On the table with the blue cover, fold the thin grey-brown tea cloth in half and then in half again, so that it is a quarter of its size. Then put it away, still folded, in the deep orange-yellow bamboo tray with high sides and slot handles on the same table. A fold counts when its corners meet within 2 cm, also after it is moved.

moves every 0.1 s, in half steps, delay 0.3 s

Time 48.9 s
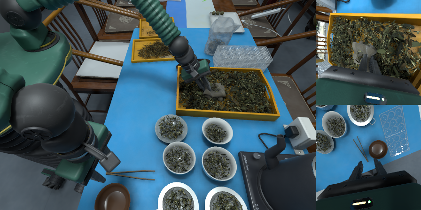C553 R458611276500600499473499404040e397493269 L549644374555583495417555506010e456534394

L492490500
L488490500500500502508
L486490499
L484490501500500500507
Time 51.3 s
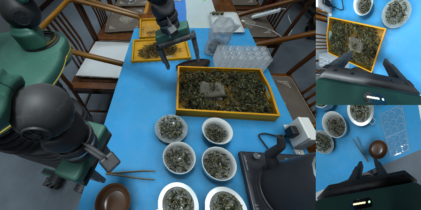C553 R458611276500600499473499404040e397493269 L517607376534594498406534506110e433502408

hold
L500496500
hold
hold
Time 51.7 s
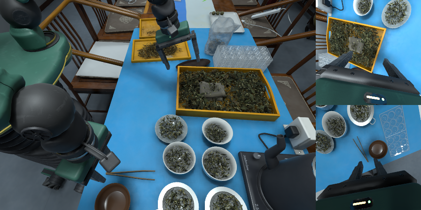C553 R458611276500600499473499404040e397493269 L517607376534594498406534506110e433502408

hold
hold
L498496500
hold
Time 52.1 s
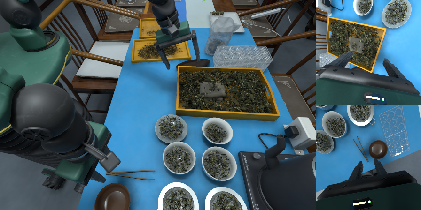C553 R458611276500600499473499404040e397493269 L517607376534594498406534506110e433503408

hold
hold
hold
hold
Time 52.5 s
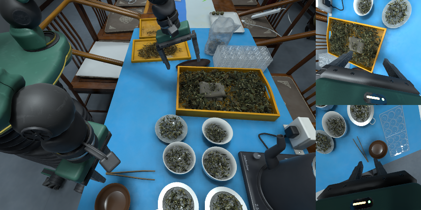C553 R458611276500600499473499404040e397493269 L517607376534594498406534506110e433503408

hold
hold
hold
hold
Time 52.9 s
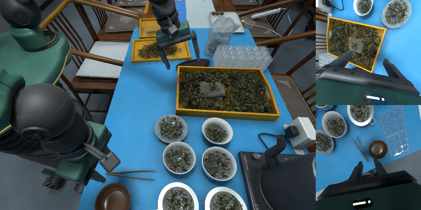C553 R458611276500600499473499404040e397493269 L517607376534594498406534506110e433503408

hold
hold
hold
hold
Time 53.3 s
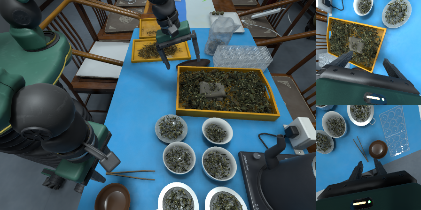C553 R458611276500600499473499404040e397493269 L517607376534594498406534506110e433503408

hold
hold
hold
hold
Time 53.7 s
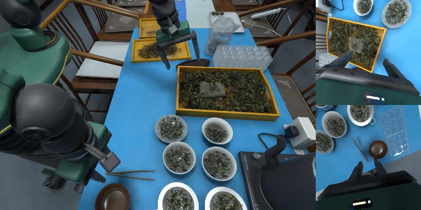C553 R458611276500600499473499404040e397493269 L517607376534594498406534506110e433503408

hold
hold
hold
hold
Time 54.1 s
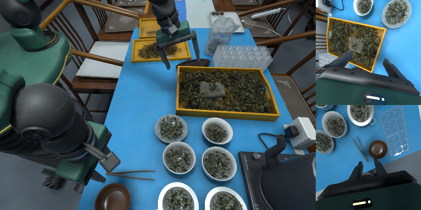C553 R458611276500600499473499404040e397493269 L517607376534594498406534506110e433503408

hold
hold
hold
hold
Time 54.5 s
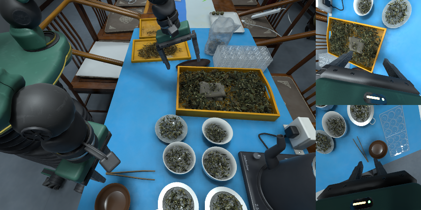C553 R458611276500600499473499404040e397493269 L517607376534594498406534506110e433503408

hold
hold
hold
hold
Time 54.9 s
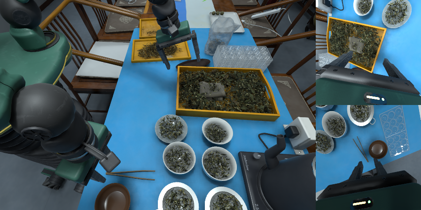C553 R458611276500600499473499404040e397493269 L517607376534594498406534506110e433503408

hold
hold
hold
hold
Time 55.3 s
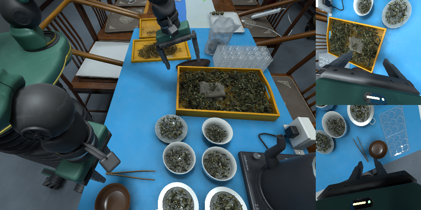C553 R458611276500600499473499404040e397493269 L517607376534594498406534506110e433503408

hold
hold
hold
hold
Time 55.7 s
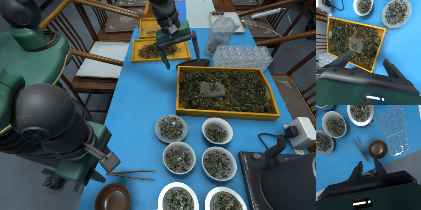C553 R458611276500600499473499404040e397493269 L517607376534594498406534506110e433503408

hold
hold
hold
hold
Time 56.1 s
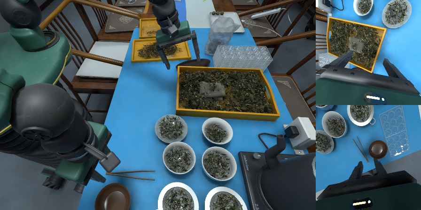C553 R458611276500600499473499404040e397493269 L517607376534594498406534506110e433503408

hold
hold
hold
hold
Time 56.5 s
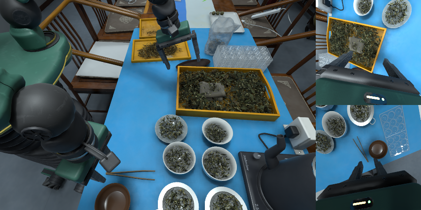C553 R458611276500600499473499404040e397493269 L517607376534594498406534506110e433503408

hold
hold
hold
hold
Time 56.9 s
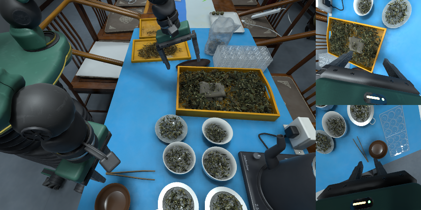C553 R458611276500600499473499404040e397493269 L517607376534594498406534506110e433503408

hold
hold
hold
hold
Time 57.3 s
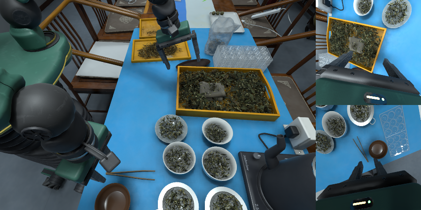C553 R458611276500600499473499404040e397493269 L517607376534594498406534506110e433503408

hold
hold
hold
hold
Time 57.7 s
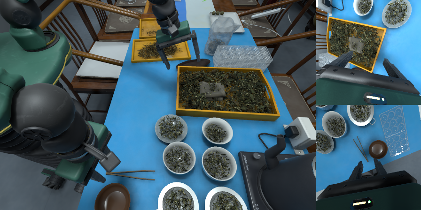C553 R458611276500600499473499404040e397493269 L517607376534594498406534506110e433503408

hold
hold
hold
hold
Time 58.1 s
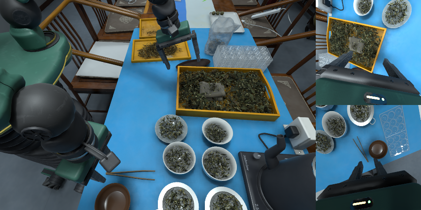C553 R458611276500600499473499404040e397493269 L517607376534594498406534506110e433503408

hold
hold
hold
hold
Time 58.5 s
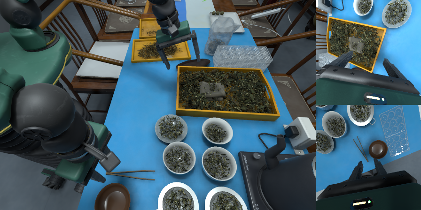C553 R458611276500600499473499404040e397493269 L517607376534594498406534506110e433503408

hold
hold
hold
hold
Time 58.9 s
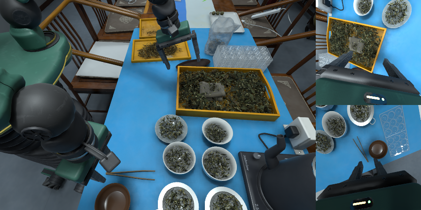C553 R458611276500600499473499404040e397493269 L517607376534594498406534506110e433503408

hold
hold
hold
hold
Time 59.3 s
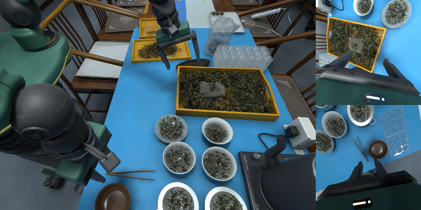C553 R458611276500600499473499404040e397493269 L517607376534594498406534506110e433503408

hold
hold
hold
hold
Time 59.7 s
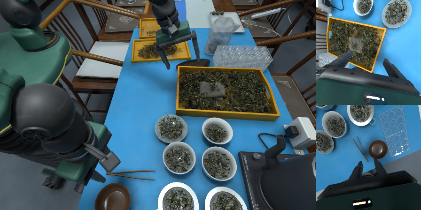C553 R458611276500600499473499404040e397493269 L517607376534594498406534506110e433503408

hold
hold
hold
hold
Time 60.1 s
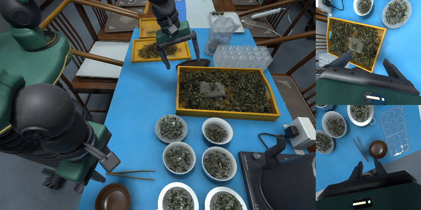C553 R458611276500600499473499404040e397493269 L517607376534594498406534506110e433503408

hold
L521502508500500498478
L548508517499500496460
L574522527499500496460
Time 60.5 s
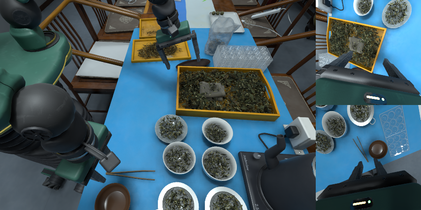C553 R458611276500600499473499404040e397493269 L517607376534594498406534506110e433503408

L593536534499500494460
L601550538500500492467
L599558537500500490460
L591566536500500488473
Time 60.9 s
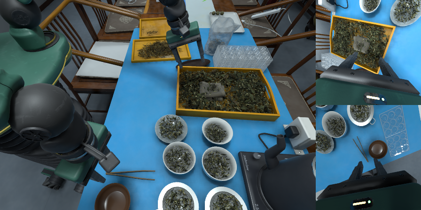C553 R458611276500600499473499404040e397493269 L532612381536593497407536506063e442513410

L583572532500500488466
L572574526500500490500
L562570518502500490500
L544558513502500492500
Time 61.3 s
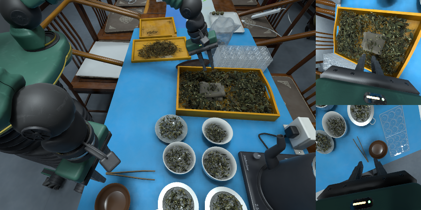C553 R458611276500600499473499404040e397493269 L552626388542591496409542506007e453534409

L527542505502500492500
L512522500
hold
hold
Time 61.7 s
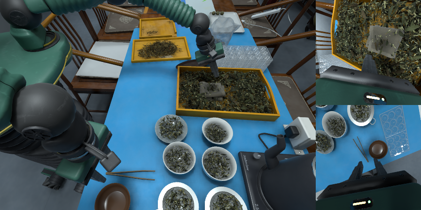C553 R458611276500600499473499404040e397493269 L562640391545589496411545506000e457552404

hold
hold
hold
hold
